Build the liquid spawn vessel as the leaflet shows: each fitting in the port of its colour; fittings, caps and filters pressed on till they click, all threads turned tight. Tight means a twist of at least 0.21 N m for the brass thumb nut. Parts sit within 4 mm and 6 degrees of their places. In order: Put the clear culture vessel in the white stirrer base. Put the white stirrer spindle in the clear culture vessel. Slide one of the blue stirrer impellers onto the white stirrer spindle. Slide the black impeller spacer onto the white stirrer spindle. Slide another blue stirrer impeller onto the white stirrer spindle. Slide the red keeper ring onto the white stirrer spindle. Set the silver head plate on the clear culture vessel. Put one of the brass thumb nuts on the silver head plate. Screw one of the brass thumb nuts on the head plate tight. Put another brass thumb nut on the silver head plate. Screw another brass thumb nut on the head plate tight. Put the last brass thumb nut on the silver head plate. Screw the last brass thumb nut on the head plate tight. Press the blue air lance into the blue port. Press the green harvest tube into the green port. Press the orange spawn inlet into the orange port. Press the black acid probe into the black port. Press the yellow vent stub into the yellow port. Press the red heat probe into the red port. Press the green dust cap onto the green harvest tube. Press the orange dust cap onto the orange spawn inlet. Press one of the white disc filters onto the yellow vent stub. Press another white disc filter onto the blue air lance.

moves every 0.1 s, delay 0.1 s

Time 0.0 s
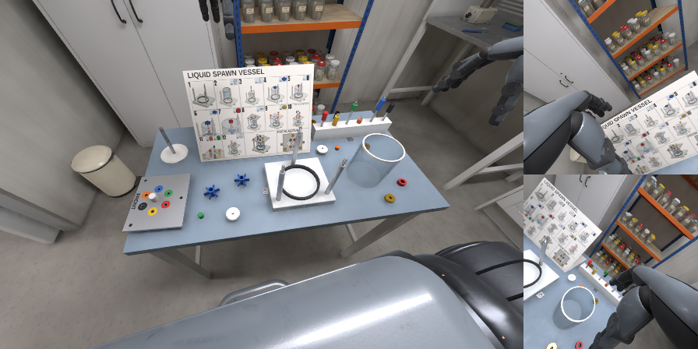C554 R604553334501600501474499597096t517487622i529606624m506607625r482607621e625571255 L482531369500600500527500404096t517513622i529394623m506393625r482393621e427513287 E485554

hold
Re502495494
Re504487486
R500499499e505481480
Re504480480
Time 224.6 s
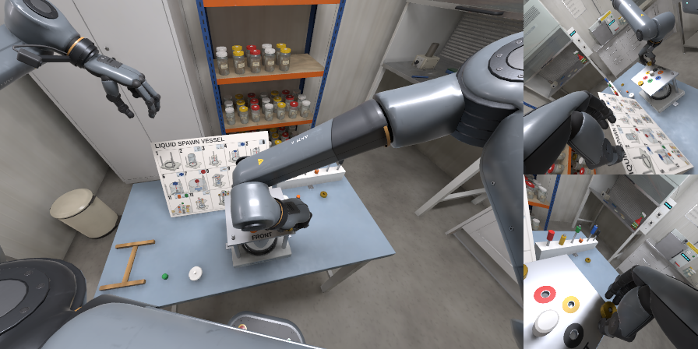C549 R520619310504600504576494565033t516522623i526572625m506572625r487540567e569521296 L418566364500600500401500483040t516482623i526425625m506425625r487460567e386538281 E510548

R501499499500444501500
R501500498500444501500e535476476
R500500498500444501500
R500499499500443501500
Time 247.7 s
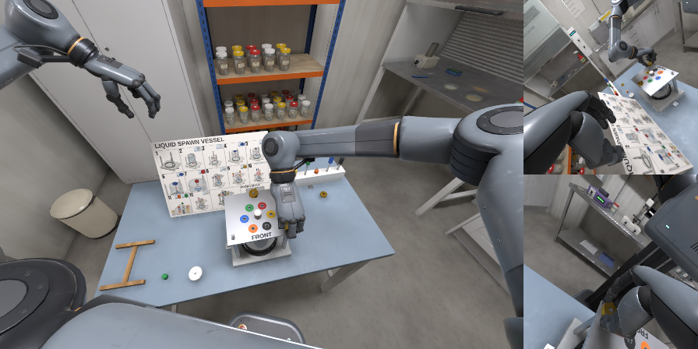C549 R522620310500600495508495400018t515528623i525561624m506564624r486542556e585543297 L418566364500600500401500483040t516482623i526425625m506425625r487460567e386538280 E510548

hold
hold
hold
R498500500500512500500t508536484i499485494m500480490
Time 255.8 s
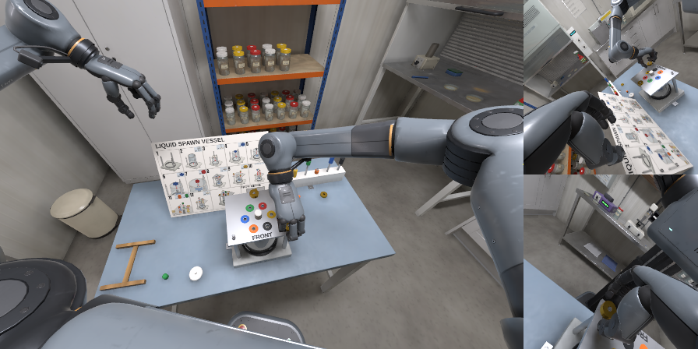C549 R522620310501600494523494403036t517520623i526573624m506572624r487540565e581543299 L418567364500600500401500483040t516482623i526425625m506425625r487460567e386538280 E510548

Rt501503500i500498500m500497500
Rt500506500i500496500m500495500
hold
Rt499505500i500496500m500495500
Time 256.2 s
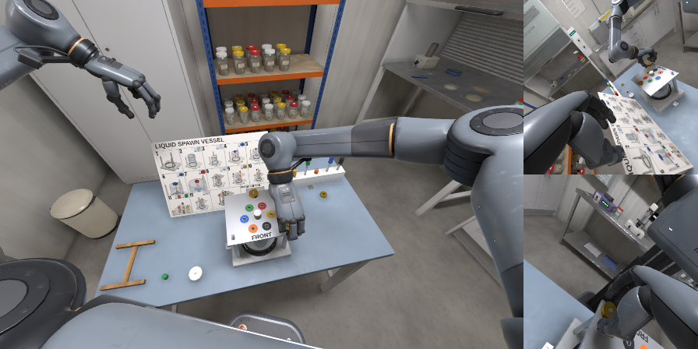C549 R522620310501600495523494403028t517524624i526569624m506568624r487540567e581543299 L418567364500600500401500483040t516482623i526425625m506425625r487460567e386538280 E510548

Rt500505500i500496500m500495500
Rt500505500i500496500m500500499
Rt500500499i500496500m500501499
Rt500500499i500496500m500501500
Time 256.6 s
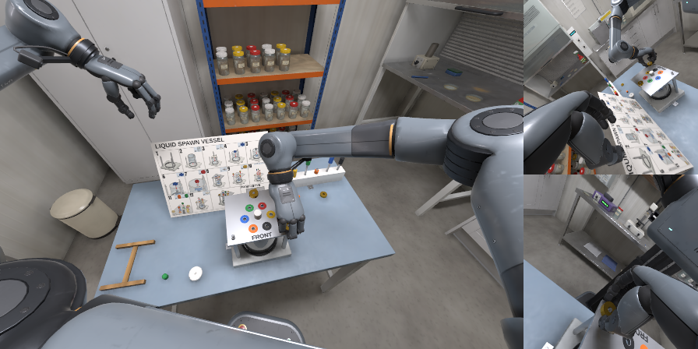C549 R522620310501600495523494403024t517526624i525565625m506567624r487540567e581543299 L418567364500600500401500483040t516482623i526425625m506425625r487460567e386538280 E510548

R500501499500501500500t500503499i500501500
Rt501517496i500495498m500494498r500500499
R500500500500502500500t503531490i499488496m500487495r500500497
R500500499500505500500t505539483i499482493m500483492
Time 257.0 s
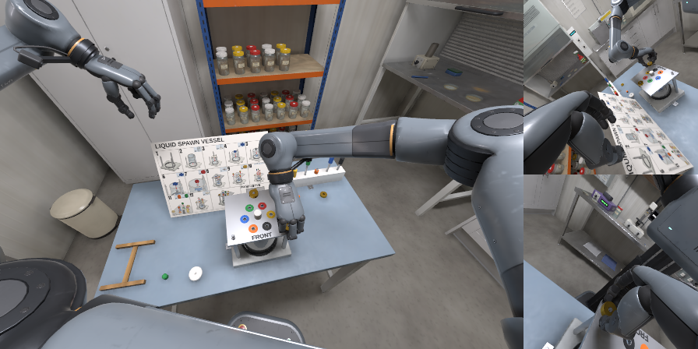C549 R522620310501600495522495403021t516528623i525564624m506567624r487540566e581543298 L418567364500600500401500483040t516482623i526425625m506425625r487460567e386538280 E510548

R500500499500507500500t505537484r500500497
R500500498499505500500m500482492r500500497
R500500498499503500500t507536484r500500497
Rr500500497
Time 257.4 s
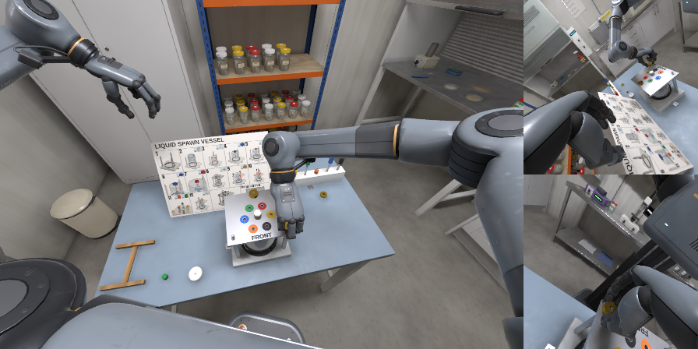C549 R522620310501600494514494401019t514529623i525563624m506567624r487540562e583544298 L418567364500600500401500483040t516482623i526425625m506425625r487460567e386538280 E510548

hold
Rr500501497
hold
R499500498500502500500t509540481i498482493m500480491
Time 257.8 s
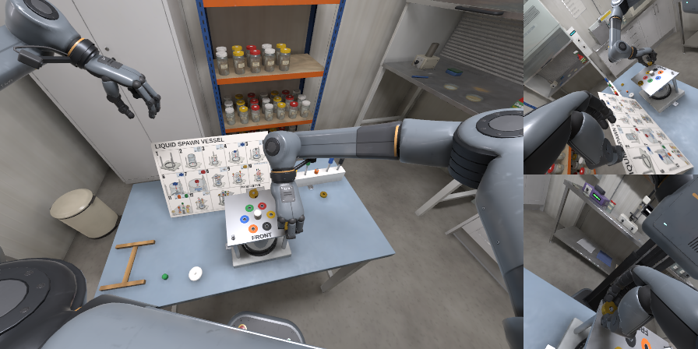C549 R522620310501600495514494401019t514529623i525563624m506567624r487541558e583544298 L418567364500600500401500483040t516482623i526425625m506425625r487460567e386538280 E510548

R499500498500512500500t509542479i498480492m500479490r500501499
R499500497500520500500t510542478
R499500497499515500500r500501499
hold
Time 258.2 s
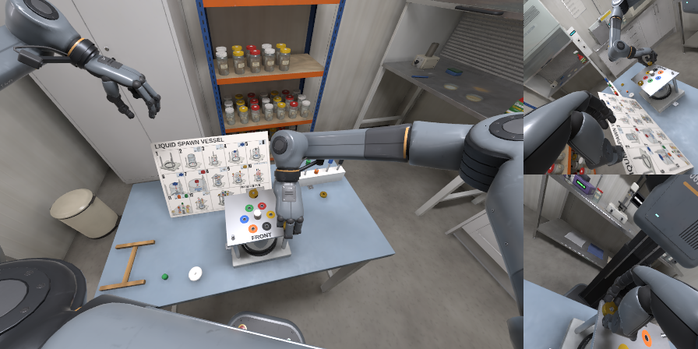C549 R522620310500600495494495400018t511529623i525562624m506567624r487542557e587544296 L418567364500600500401500483040t516482623i526425625m506425625r487460567e385538280 E510548

R498500498500502500500
Rt515543478m500478490
hold
R498500498499502500500
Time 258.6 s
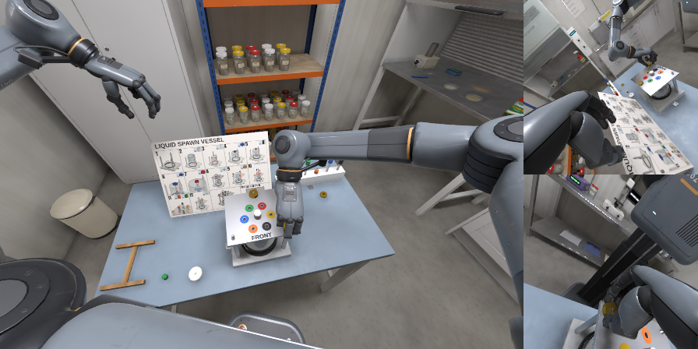C549 R522620310500600495493495400018t511529623i525562624m506567624r486543557e587544296 L418567364500600500401500483040t516482623i526425625m506425625r487460567e386538280 E510548

R498500498499508500500
R498500498500513500500
R498500498500510500500t517543477
R497500498
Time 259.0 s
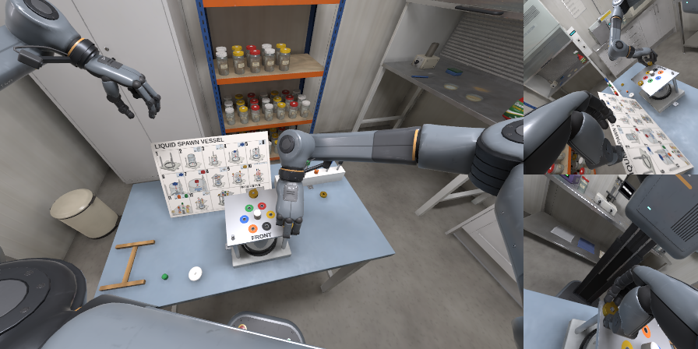C549 R522620310499600495482495402018t510529623i525561623m506567624r486543557e590545295 L418567364500600500401500483040t516482623i526425625m506425625r487460567e385538280 E510548

hold
hold
R497500498500508500500
R497500498500514500500t518543477e509499495
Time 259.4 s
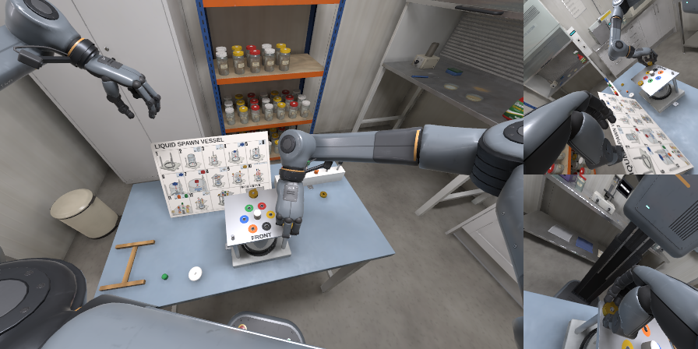C549 R522620310499600495479495402018t511529623i525562624m506567624r486543557e591545294 L418567364500600500401500483040t516482623i526425625m506425625r487460567e386538280 E510548

R497500498499512501500
hold
R497500499t518544476
hold
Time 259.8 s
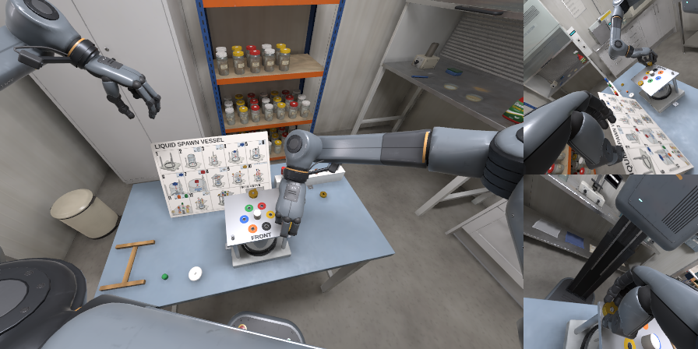C549 R522621310498600495470494405018t512529623i525562624m506567624r486543557e593544293 L418567364500600500401500483040t516482623i526425625m506425625r487460567e385538280 E510548

R497500499500504500500
R497500499500513499500
R497500498500522500500t519544476m500478489
R496499500500518501500t509539479m500477489
Rt494521488i499483493m500481491
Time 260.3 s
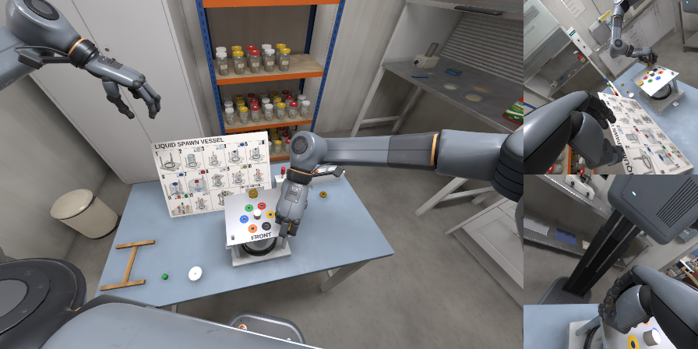C549 R521621309497600495453494412000t530552615i525558622m506561622r486543557e597545291 L418566364500600500401500483040t516482623i526425625m506425625r487460567e385538281 E510548

hold
Rt494519489i498480493m500485493
R500498507t496519489i498480492
R500492507t495509496i499487495m500490496r500499502
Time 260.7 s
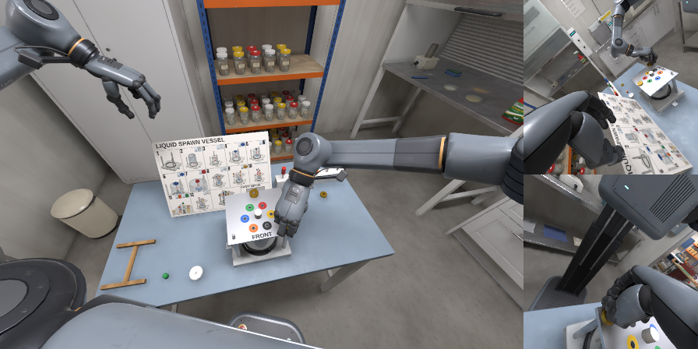C549 R521620308497600494451494413000t528553616i525559624m506559622r486543557e598545291 L418566364500600500401500483040t516482623i526425625m506425625r487460567e386538281 E510548

R500486508501500500500t492487505i500502499m500503500r500498506
R502488507t491470507i501511500m500512501r500499506
R503495503500499500500t491471506i501512501m500514502r500499506
Rm500510502r500499505
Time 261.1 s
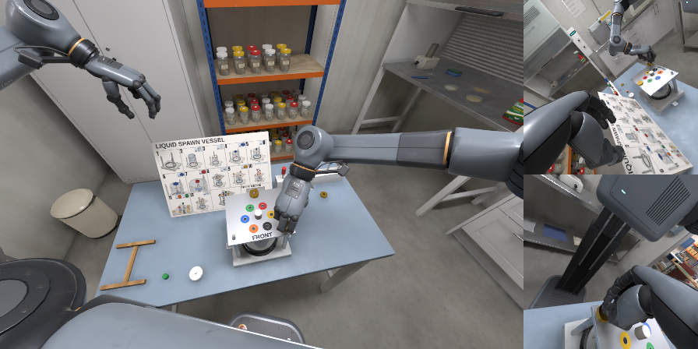C549 R522616309497600495451494413022t520529623i525568624m506568624r487541563e599543289 L418567364500600500401500483040t516482623i526425625m506425625r487460567e386538280 E510548

R500499499500499500500
Rr500500502
R499500500500498500500t499499500
R500503500500496500500
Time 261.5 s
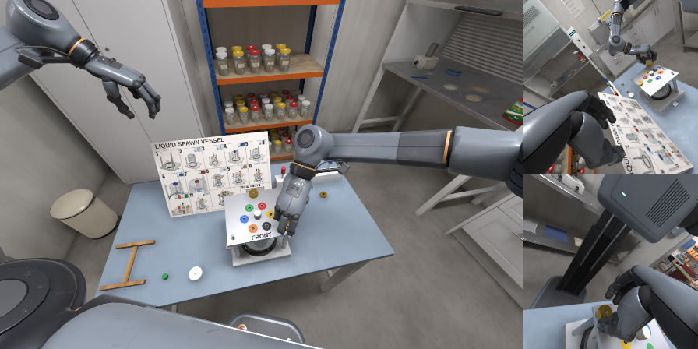C549 R522616310497600495452494412033t517522623i526572625m506572625r487540567e598543290 L418567364500600500401500483040t516482623i526425625m506425625r487460567e386538281 E510548

R501505500500494500500
R501506500500490500500
R500506500500487500500
R499506500500487500500
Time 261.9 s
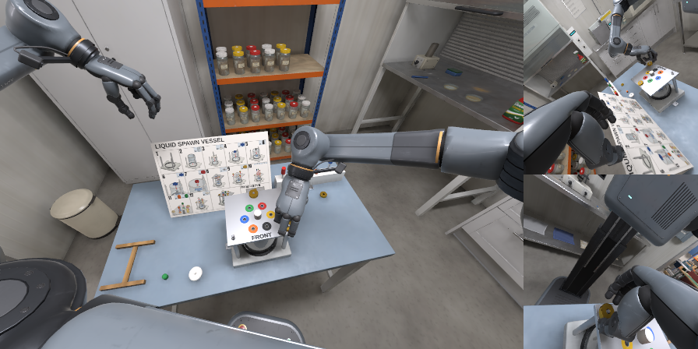C549 R522619310498600494466494406034t517522623i526572625m506572625r487540567e595544292 L418567364500600500401500483040t516482623i526425625m506425625r487460567e386538281 E510548

R499505500500485500500
R500503500501480500500
R500501500501476500500e479495510
R500500500500484500500
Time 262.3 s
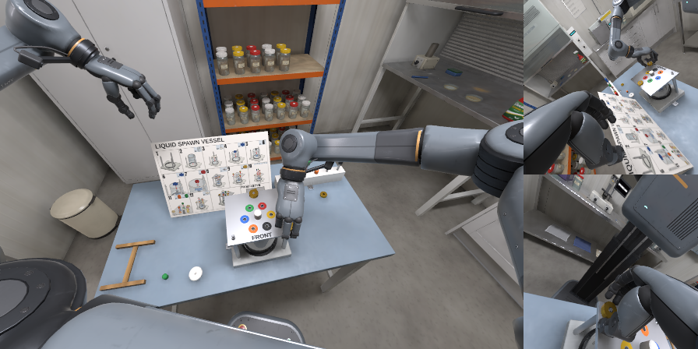C549 R522620310499600495490495401034t517522623i526572625m506572625r487540567e588544296 L418567364500600500401500483040t516482623i526425625m506425625r487460567e386538280 E510548

R499500500500494500500
R500500500
hold
hold
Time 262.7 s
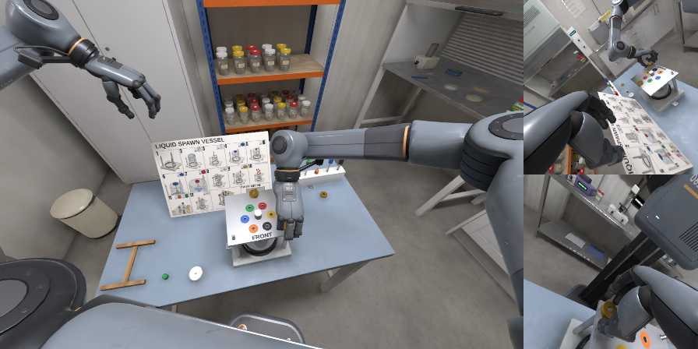C549 R522620310499600494500494400034t517522623i526572625m506572625r487540567e586543297 L418567364500600500401500483040t516482623i526425625m506425625r487460567e386538280 E510548

hold
hold
R499500499
hold
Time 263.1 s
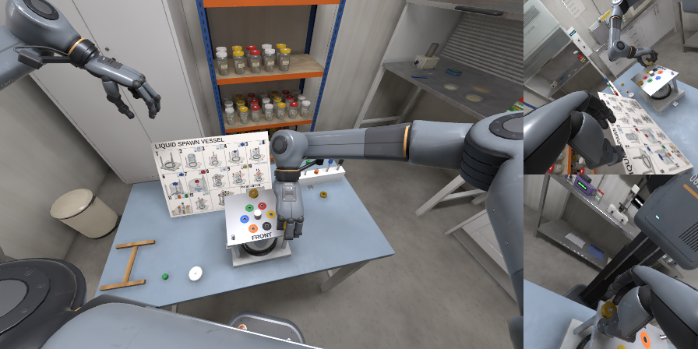C549 R522620310500600495500495400034t517522623i526572625m506572625r487540567e586543297 L418567364500600500401500483040t516482623i526425625m506425625r487460567e386538280 E510548

hold
hold
Rt500505500i499494500m500495500
R499500500
Ri499494500m500495500
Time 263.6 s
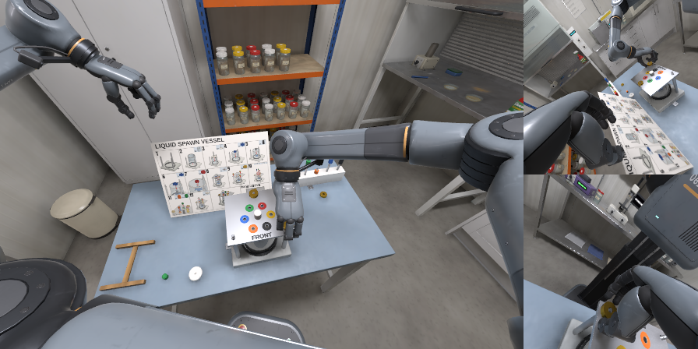C549 R522620310499600495500495400029t517524623i526569625m506569625r487540567e586544297 L418567364500600500401500483040t516482623i526425625m506425625r487460567e386538280 E510548

R499500500t500499500i499494500m500495500
Ri499494500m500495500
Rt500508498i500495498m500496498
Rt502526492i499488495m500489495r500500497
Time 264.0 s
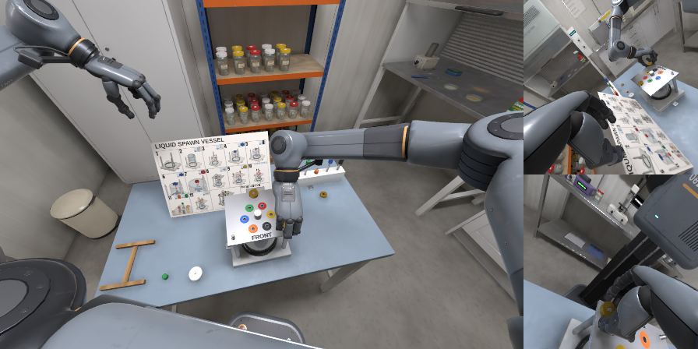C549 R521620310500600494500494400024t517524624i525564626m506565625r487540567e586544297 L418567364500600500401500483040t516482623i526425625m506425625r487460567e386538281 E510548

R500500501500501500500t505540483i498481492m500483491
Rt506543480i498478491m500481490r500500497
R500500499500502500500t506542480i498477491m500479490r500500497
R500499499500505500500r500500497
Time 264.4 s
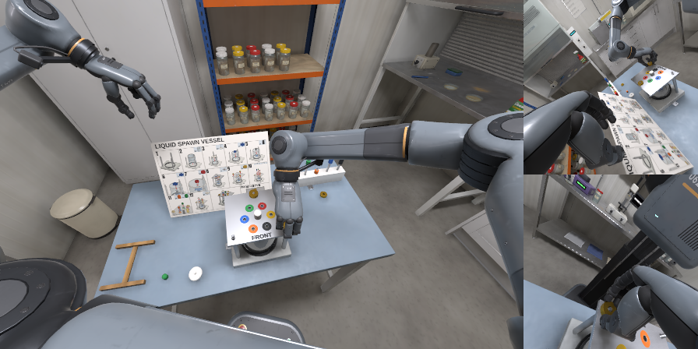C549 R521620310500600494498494400019t516528623i525563624m506564624r487540563e586544296 L418567364500600500401500483040t516482623i526425625m506425625r487460567e386538280 E510548

R500499499500507500500t505536485i498480493m500482492r500500497
R499500499500505500500t505530488i499483494m500485493r500500497
R499500499500503500500t507535486i499482493m500483492
Rt508539483i498480492m500481491r500501497
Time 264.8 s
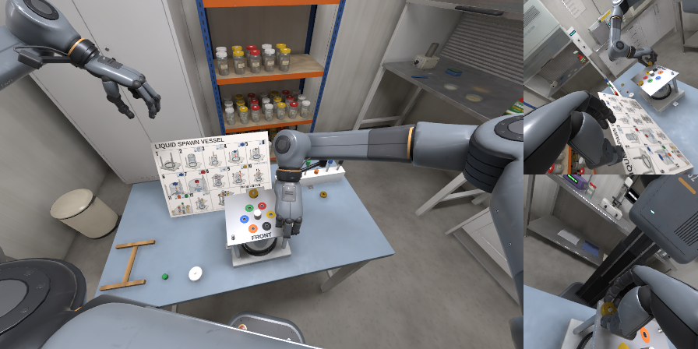C549 R521620310499600495490495401019t515528623i525563625m506564624r487540559e588544296 L418567364500600500401500483040t516482623i526425625m506425625r487460567e386538280 E510548

Rt509542479i498477490m500479489
hold
Rr500501499
R499500500500501500500r500502499
R498500500500508500500
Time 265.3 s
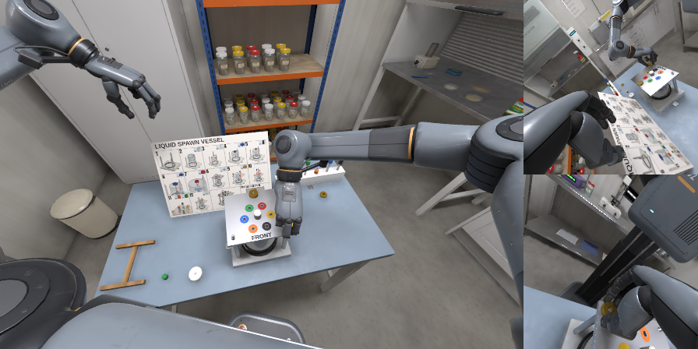C549 R521620310499600495490495401019t515528623i525562625m506564624r487542557e588544296 L418567364500600500401500483040t516482623i526425625m506425625r487460567e386538280 E510548

R497500500500514500500
R497500500500511500500
R496500500
Rt513542479
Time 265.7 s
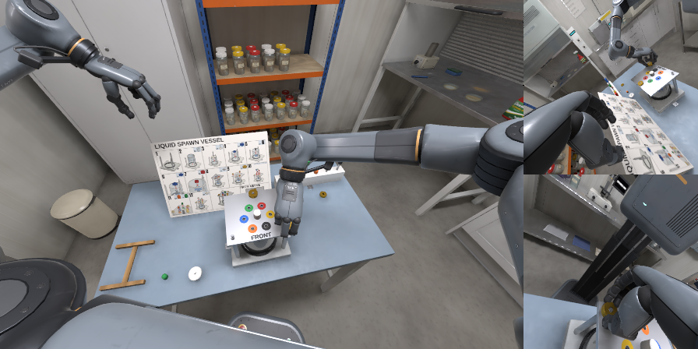C549 R521620310499600495477495403018t512528623i525562624m506564624r486543556e590544295 L418567364500600500401500483040t516482623i526425625m506425625r487460567e385538281 E510548

hold
R496500500500502501500
R496500500500509501500
R495500501500515500500t514542479
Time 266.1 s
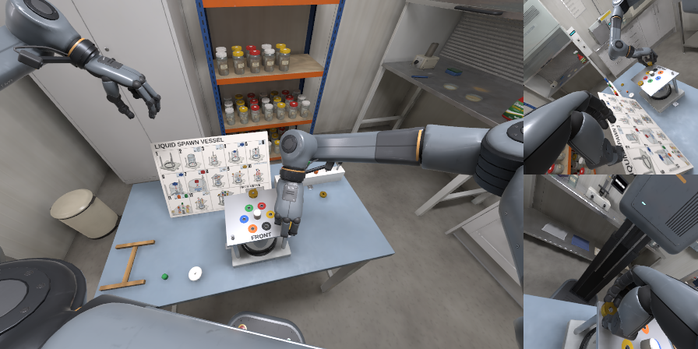C549 R521620310499600495475495403019t512528623i525562624m506564624r486543556e592544294 L418567364500600500401500483040t516482623i526425625m506425625r487460567e385538280 E510548

R495500501500511500500
Rt514542479m500481491
hold
hold
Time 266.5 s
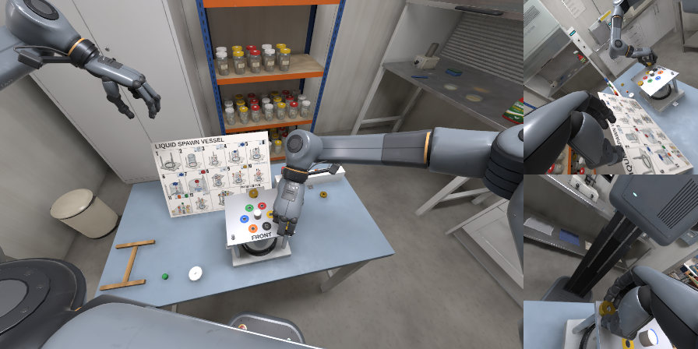C549 R520620310498600495464495407018t515528623i525564625m506561623r486543556e593544293 L418567364500600500401500483040t516482623i526425625m506425625r487460567e386538281 E510548

R499500500499508500500
R500500500499514500500t513543478m500483492
R500500500500511500500
hold
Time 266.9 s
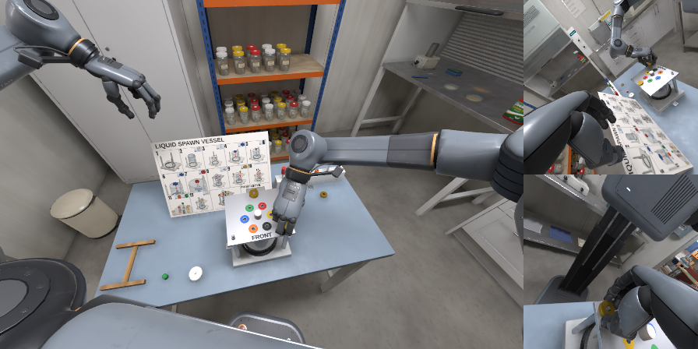C549 R520620310497600495453495412018t514528623i525564625m506561623r486543556e596545291 L418567364500600500401500483040t516482623i526425625m506425625r487460567e386538280 E510548

hold
R501500499500508500500
R502500499500514500500i498474489m500485492
R502500499500510500500 L502499499
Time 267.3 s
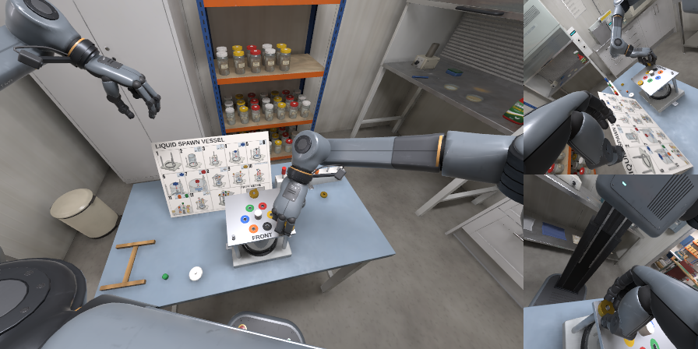C549 R521620310497600496445495417017t514528623i525565625m506560623r486543556e599544289 L418567364500600500401500483040t516482623i526425625m506425625r487460567e386538280 E510548

hold
hold
Rt516542478m500486493 L500500500
R501500499500503500500
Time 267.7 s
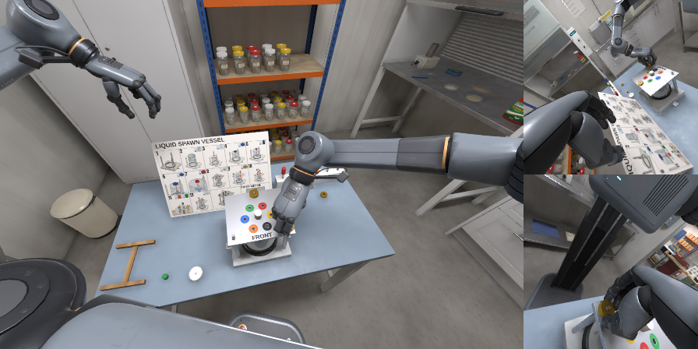C549 R521620310497600496443495418017t513529623i525565625m506560623r486543556e599545289 L418567364500600500401500483040t516482623i526425625m506425625r487460567e386538280 E510548

R502500499500509500500
R502500499500513500500
R502500499500510500500t518543477i498473488
hold
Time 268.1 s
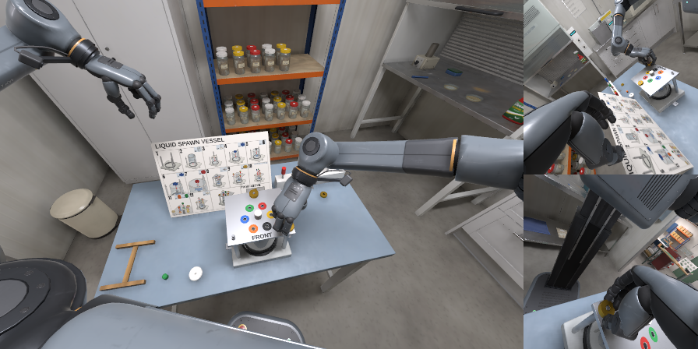C549 R520620310496600497434495425015t514530622i525565625m506557622r486543556e602544287 L418567364500600500401500483040t516482623i526425625m506425625r487460567e386538280 E510548

R504500497499502500500i498471487m500491495 L501499499
R505499495t514541478m500497499
R505498493t510530487i498475491m500503503
R505492493t504511497i499491498m500502501
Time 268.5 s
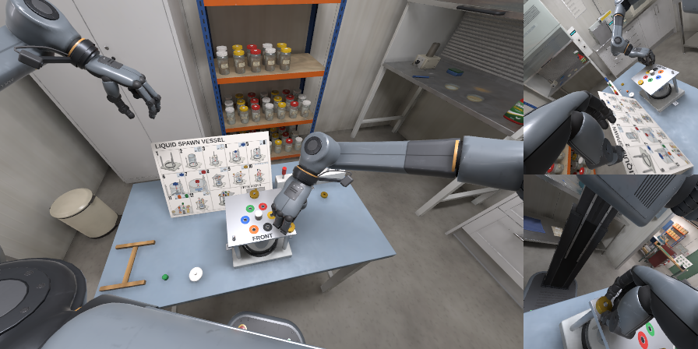C549 R520620311495600496433494426009t517532622i525567626m506549618r486543556e602544286 L418567364500600499401500483040t516482623i526425625m506425625r487460567e386538280 E510548

R505486493499499499500t500499500i500499500
R504487494t501498500i500500499m500502500
R503494495500499500500t501498500i500502500m500502500
Rt500493501i501506500m500512503r500498504
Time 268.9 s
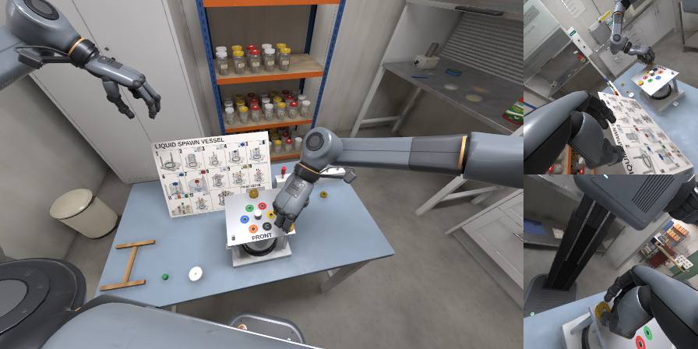C549 R521616310496600496433494426012t517530622i525567625m506551619r486543556e602543287 L418567364500600500401500483040t516482623i526425625m506425625r487460567e386538281 E510548

R499500501t500489501i501510500m500520505r500497506
Rt500488501i501509499m500521504r500497507 L498501501500499500500
R499498501i500505499m500514502r500499506 L498500500
R500490499m500508501r500500504
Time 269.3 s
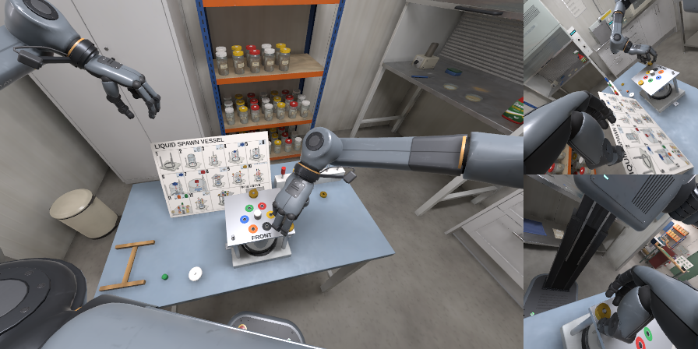C549 R521616310496600495434494426040t517518623i526577625m506573624r487540564e603543286 L418567364500600500402500482040t516482623i526425625m506425625r487460567e386537280 E510548

R501480500501498500500
R503470503503490498500r500500501 L502500500
R506465507504482497500r500500501e489478504
R509471512503476498500e484482508
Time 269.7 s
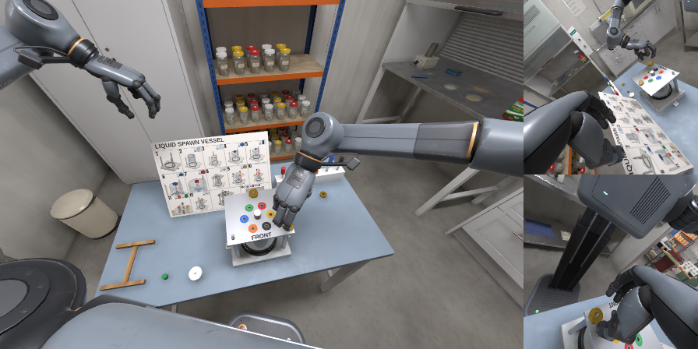C549 R522604312499600499445498417044t517517623i526577624m506577624r487540566e600536287 L418567364500600500402500482040t516482623i526425625m506425625r487460567e386537280 E510548

R512480516501472499500
R515488519500470500500
R517495520500470500500
R518500521501471500500
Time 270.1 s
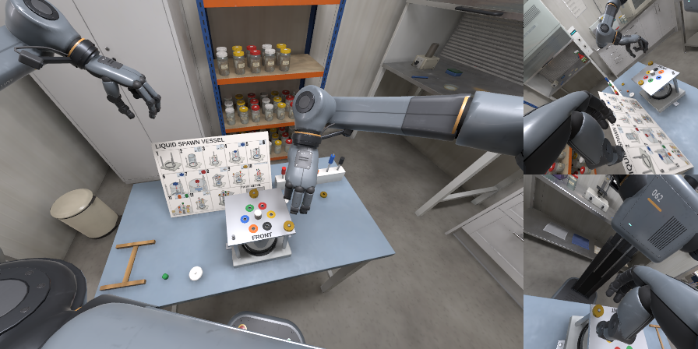C549 R528598319499600500485500401044t517517623i526577624m506577624r487540566e593534291 L418567364500600500402500482040t516482623i526425625m506425625r487460567e386537280 E510548

R518503522501471500500
R518506522500470499500
R518508522500470499500e481497508
R519511523501471500500e482489505
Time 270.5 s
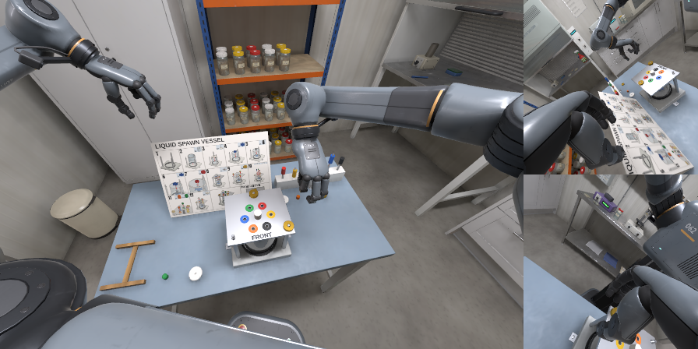C549 R537600330499600500534500406044t517517623i526577624m506577624r487540567e585533295 L418567364500600500402500482040t516482623i526425625m506425625r487460567e386537280 E510548

R520513523501471500500e482486504
R520514523501471500500e483489504
R520515523501471500500e488495503
R520517524501470500500
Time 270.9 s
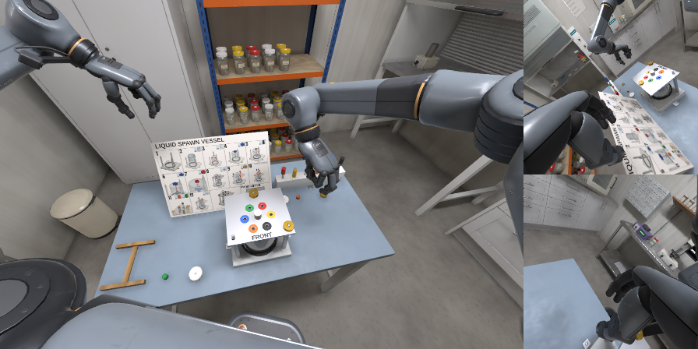C549 R545606339499600500567500426044t517517623i526577624m506577624r487540567e579529297 L418567364500600500402500482040t516482623i526425625m506425625r487460567e386537280 E510548

R520519524501470500500
R520521523501471500500
R519523523501471500500
R519525522501470500500
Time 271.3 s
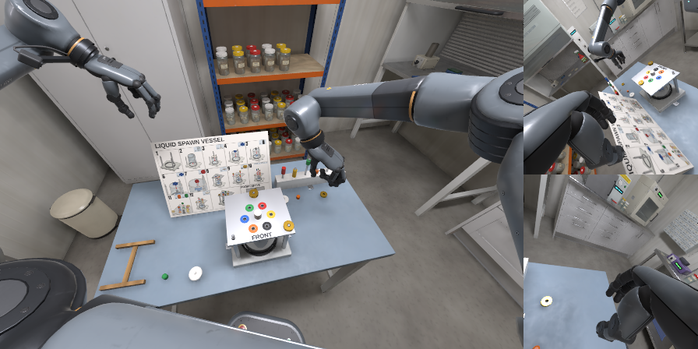C549 R553614350499600500593501462044t517517623i526577624m506577624r487540567e578531297 L418567364500600500402500482040t516482623i526425625m506425625r487460567e386537280 E510548

R519526522501470500500
R519528522501471500500
R518530521501471500500
R517533520501471500500
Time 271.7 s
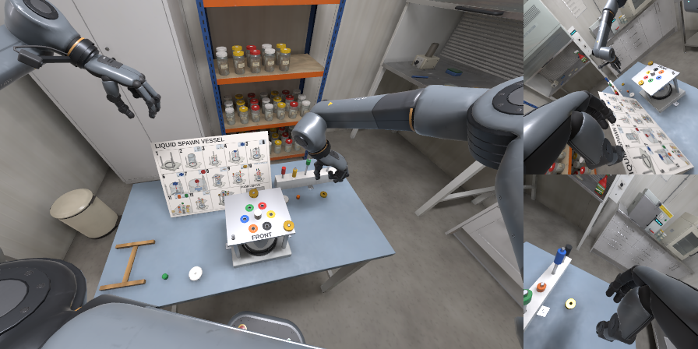C549 R562627361500600500599500511044t517517623i526577624m506577624r487540567e581534297 L418567364500600500402500482040t516482623i526425625m506425625r487460567e386537280 E510548

R516535520501471501500
R516539518500471501500
R514540515501472501500
R510537511501477501500
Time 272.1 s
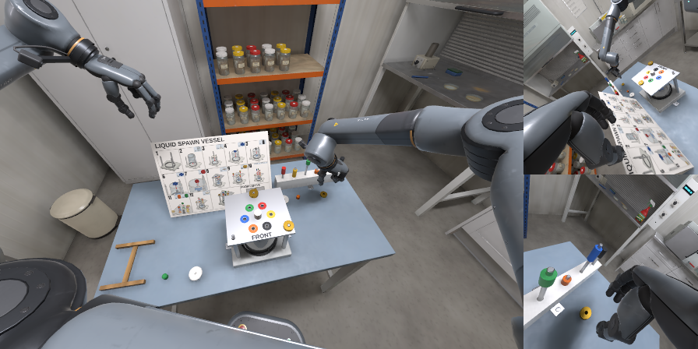C549 R568642368500600499588500547044t517517623i526577624m506577624r487540567e585541297 L418567364500600500402500482040t516482623i526425625m506425625r487460567e386537280 E510548

R506531507501483501500
R502523503501488501500
R501516501501493500500
R500510500501496500500
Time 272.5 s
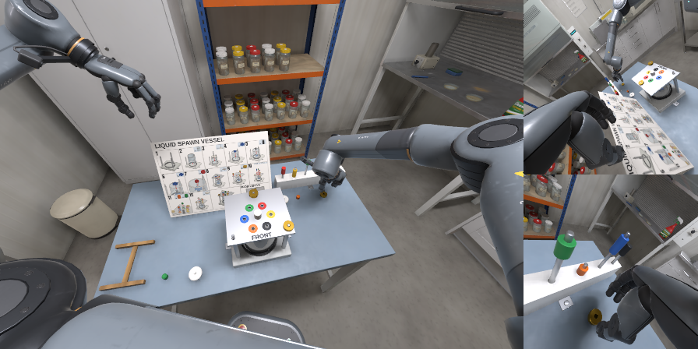C549 R570652370500600500577500564044t517517623i526577624m506577624r487540567e586546297 L418567364500600500402500482040t516482623i526425625m506425625r487460567e386537280 E510548

R500507499
R500504500500499501500
hold
hold
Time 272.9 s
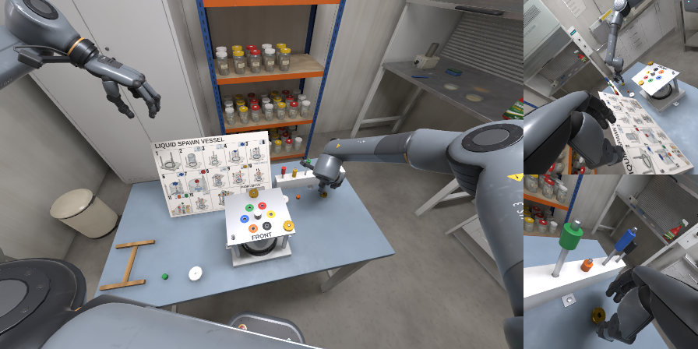C549 R570654370499600500576501565044t517517623i526577624m506577624r487540567e586548297 L418567364500600500402500482040t516482623i526425625m506425625r487460567e386537280 E510548

hold
R500505499t500505500i500496500m500496500
R500510500500500499500
R500515500t500505500i500496500m500496500
